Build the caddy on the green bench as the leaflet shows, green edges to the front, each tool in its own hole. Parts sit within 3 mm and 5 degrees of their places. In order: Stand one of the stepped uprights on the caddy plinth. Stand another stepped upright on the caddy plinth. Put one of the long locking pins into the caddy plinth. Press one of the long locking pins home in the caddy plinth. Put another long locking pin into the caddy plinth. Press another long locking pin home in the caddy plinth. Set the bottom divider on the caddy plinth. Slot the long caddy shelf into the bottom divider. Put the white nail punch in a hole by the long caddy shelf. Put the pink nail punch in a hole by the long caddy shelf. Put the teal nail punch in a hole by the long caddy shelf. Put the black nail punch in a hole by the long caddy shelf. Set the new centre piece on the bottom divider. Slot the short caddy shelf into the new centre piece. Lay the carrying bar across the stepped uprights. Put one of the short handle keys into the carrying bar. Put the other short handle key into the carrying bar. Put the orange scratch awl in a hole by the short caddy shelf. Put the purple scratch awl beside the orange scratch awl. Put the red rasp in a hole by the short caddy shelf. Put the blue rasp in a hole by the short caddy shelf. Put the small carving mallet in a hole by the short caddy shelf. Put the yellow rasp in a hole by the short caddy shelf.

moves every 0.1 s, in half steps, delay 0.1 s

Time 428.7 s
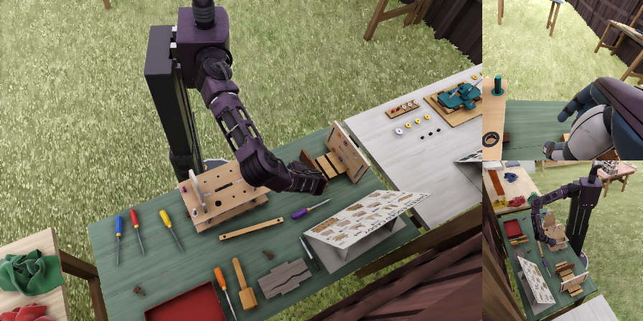C561 R546768380468594511519495598014t513520604i513558605m506537562r492534555l482532550e507686347

R558490424491530478500t500499500i499500500
R559490422489528477500t500499500i500501500
R558490420489528477500
R558488415487528478500r501500500
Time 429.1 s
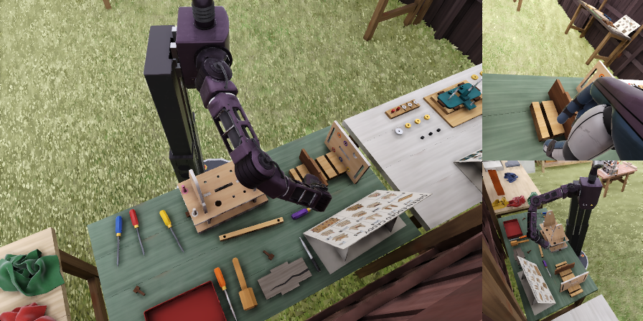C561 R558766364486598510538496593014t513520604i513558605m506537562r491534555l482532550e506685346

R555488416486528479500
R547490428488524483500
R536494446491518487500
R521496472493510492500
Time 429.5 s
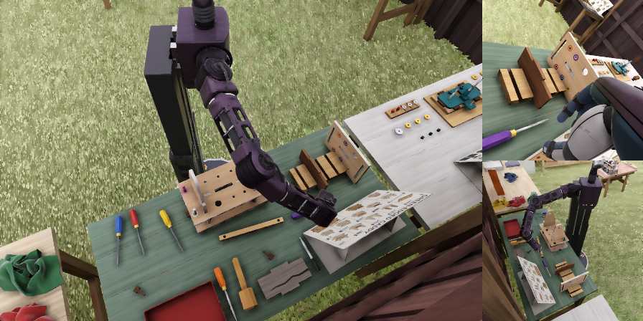C561 R569764347500600504553497585015t513520604i513559605m506537562r492534555l482532550e507687347

hold
hold
hold
hold
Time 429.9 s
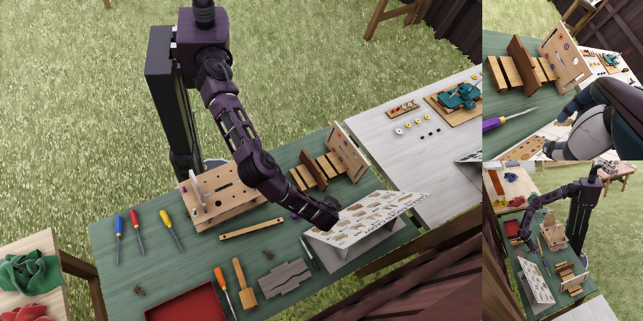C561 R571764345502600501555498583015t513520604i513559605m506537562r492534555l483532550e507687347

hold
hold
R500498504
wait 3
B502500496
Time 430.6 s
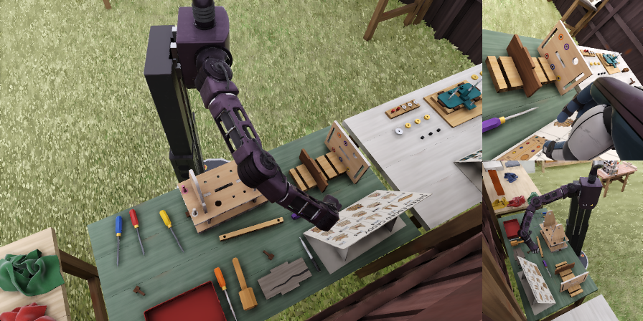C561 R571764345502600501555498583015t513520604i513559605m506537562r492534555l483532550e508687347

B509500485
B519500470
B529500455
B536500443
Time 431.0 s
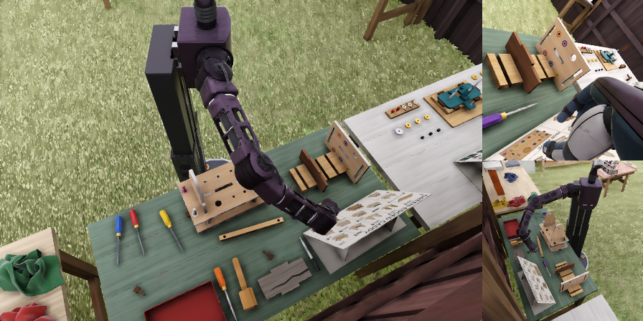C561 R568763338503600501561498580015t513520604i513559605m506537562r492534555l483532550e506687343

B541499435
B543499430
B543499430
B540499434
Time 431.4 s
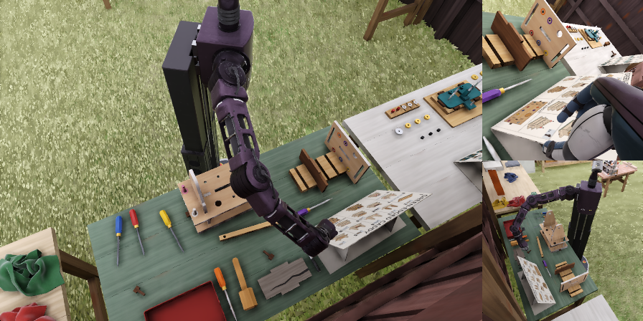C561 R562764318502600501575498566015t513520604i513559605m506537562r492534555l483532550e500687335

B536499442
B528500455
B519500469
B509500485
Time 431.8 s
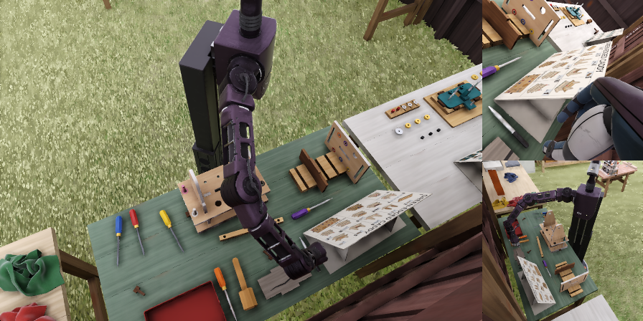C561 R553764302502600500585498553015t513520604i513559605m506537562r492534555l483532550e495687331

hold
hold
hold
hold
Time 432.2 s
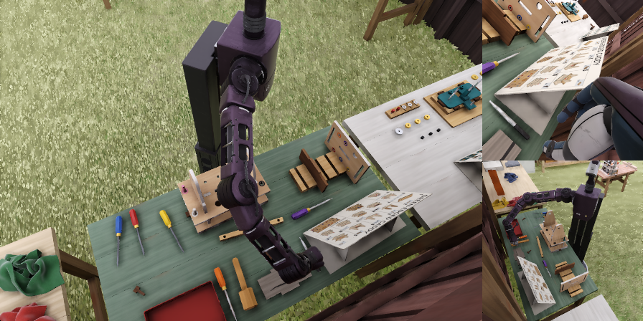C561 R551764302503600500585498552015t513520604i513559605m506537562r492534555l483532550e495687330

hold
hold
hold
hold
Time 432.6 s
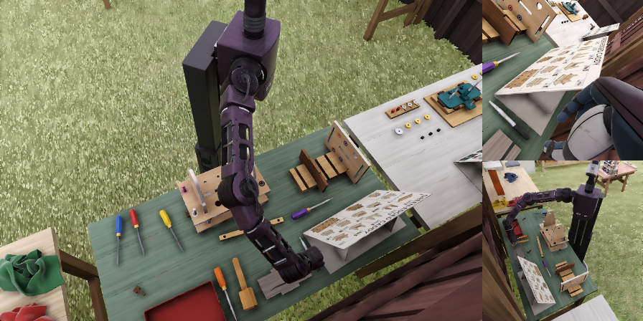C561 R552764302503600500585498552015t513520604i513559605m506537562r492534555l483532550e495687330

hold
R501506503e502510501
R501520503e502522501
R501534503e502536501
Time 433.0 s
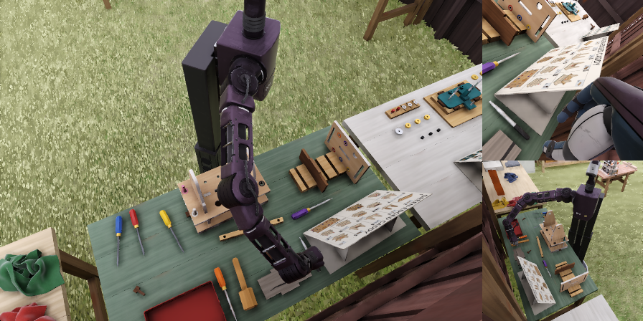C561 R552765302503600500585498552015t513520604i513559605m506537562r492534555l483532550e495688330

R499544502e502546501
R499552502e505554503
R500550504e506550501
R500546504e504546500
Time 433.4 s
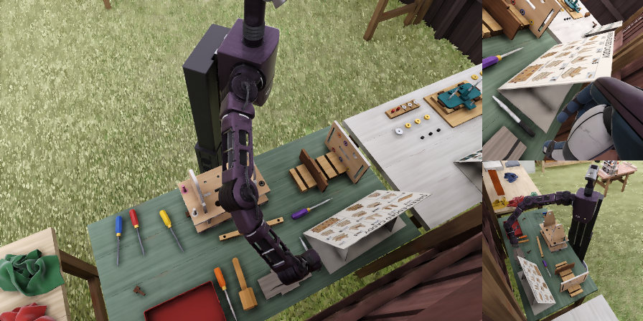C561 R551776302503600500585498552015t513520604i513559605m506537562r492534555l483532550e496698331

R501544503e502548501
R499542502e500548500
R498546504e502548501
R500542504e502544501
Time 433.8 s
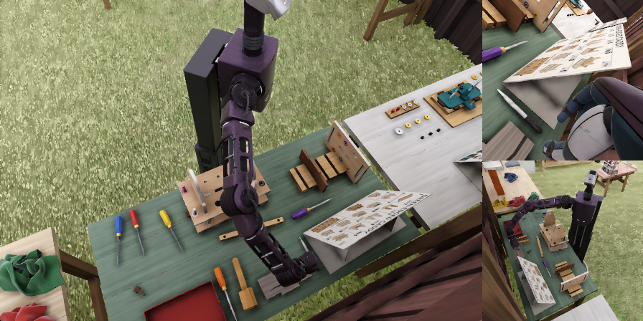C561 R552784302503600500585498552015t513520604i513559605m506537562r492534555l483532550e496707331

R501538503e502542501
R501538503e502542501
R501536503e500540500
R499540502e500544500
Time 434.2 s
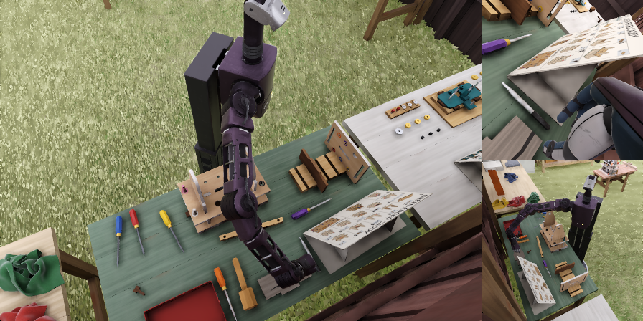C561 R552792302503600500585498552015t513520604i513559605m506537562r492534555l483532550e496715331

R499542502e500546500
R498546504e502548501
R500540504e502544501
R501532503e500536500
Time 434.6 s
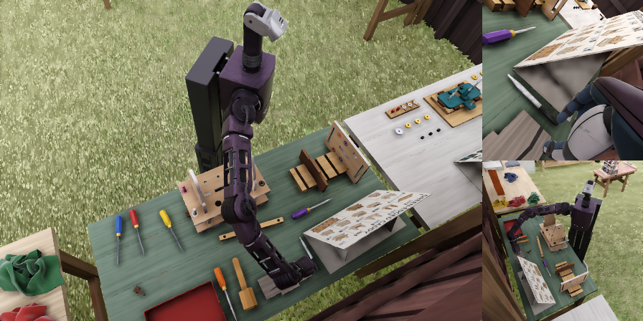C561 R551801302503600500585498552015t513520604i513559605m506537562r492534555l483532550e496724331

R501516503e496526498
hold
hold
hold
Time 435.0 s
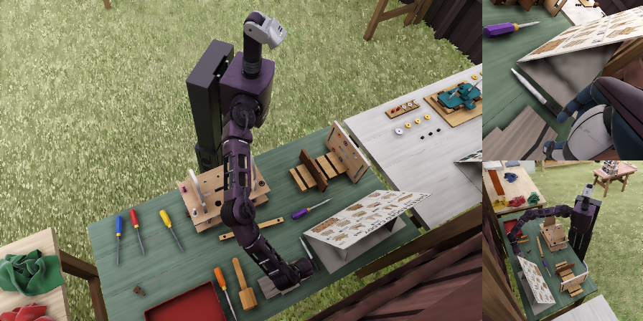C561 R552804302503600500585498552015t513520604i513559605m506537562r492534555l483532550e495727330

hold
hold
R513508500496506503500
R530518499494514504500
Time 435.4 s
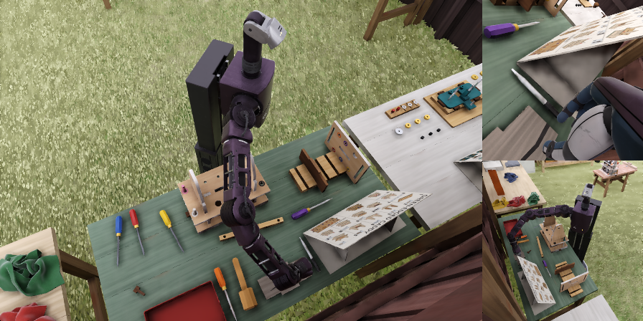C561 R552805302502600499586499551015t513520604i513559605m506537562r492534555l483532550e495727331

R553528506497516501500
R569536514502514496500
R568532521505506494500
R552522521507500495500
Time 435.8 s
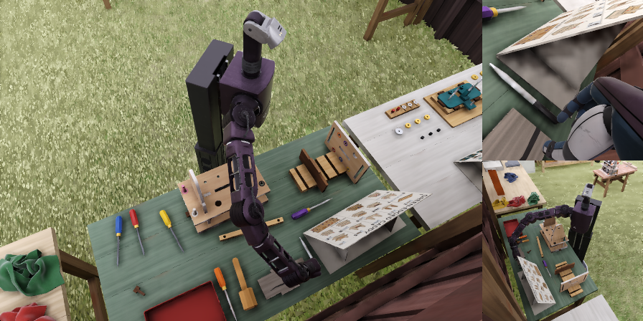C561 R564811304503600500590497543015t513520604i513559605m506537562r492534555l483532550e505733332

R529510514
hold
hold
hold
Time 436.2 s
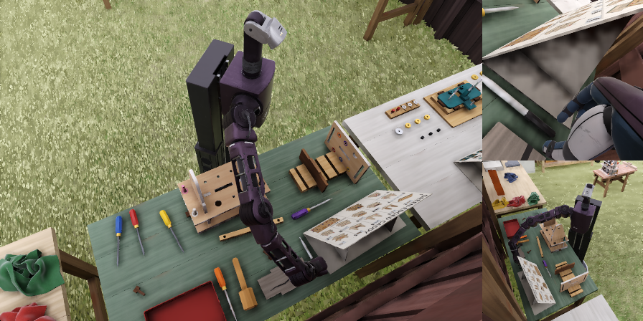C561 R568813305504600502590495544015t513520604i513559605m506537562r492534555l483532550e509736334

hold
hold
R499498502
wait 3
R505512516
R513526529
